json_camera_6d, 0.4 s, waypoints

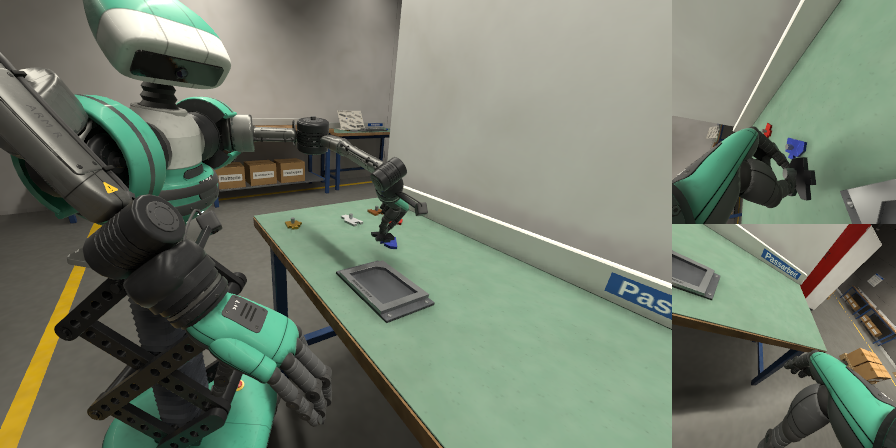R -77 191 353, -3 93 38, 100 5 -3, 96, tips 15 -12 123, 21 106 124, 4 106 125, -13 107 122, -28 104 102. L 140 13 864, -31 72 62, -71 25 -66, 3, tips 15 -33 124, 17 -57 126, 6 -45 63, -10 -43 56, -22 -42 51. Base. Camera 424, 3 -93 -38
{"right": {"position": [-0.077, 0.191, 0.353], "rotation": [0.044, -0.374, 0.926, 0.998, 0.048, -0.028], "gripper": 0.096, "thumb": [0.015, -0.012, 0.123], "index": [0.021, 0.106, 0.124], "middle": [0.004, 0.106, 0.125], "ring": [-0.013, 0.107, 0.122], "little": [-0.028, 0.104, 0.102]}, "left": {"position": [0.140, 0.013, 0.864], "rotation": [0.631, 0.644, -0.433, -0.710, 0.253, -0.658], "gripper": 0.003, "thumb": [0.015, -0.033, 0.124], "index": [0.017, -0.057, 0.126], "middle": [0.006, -0.045, 0.063], "ring": [-0.010, -0.043, 0.056], "little": [-0.022, -0.042, 0.051]}, "base": [0.000, 0.000, 0.000]}

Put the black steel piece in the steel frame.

{"right": {"position": [-0.077, 0.191, 0.353], "rotation": [0.044, -0.376, 0.926, 0.998, 0.047, -0.029], "gripper": 0.096, "thumb": [0.015, -0.012, 0.123], "index": [0.021, 0.106, 0.124], "middle": [0.004, 0.106, 0.125], "ring": [-0.013, 0.107, 0.122], "little": [-0.028, 0.104, 0.102]}, "left": {"position": [0.120, 0.065, 0.779], "rotation": [0.765, 0.580, -0.280, -0.529, 0.318, -0.787], "gripper": 0.000, "thumb": [0.016, -0.043, 0.121], "index": [0.018, -0.047, 0.122], "middle": [0.006, -0.045, 0.063], "ring": [-0.010, -0.043, 0.057], "little": [-0.021, -0.042, 0.051]}, "base": [0.000, 0.000, 0.000]}
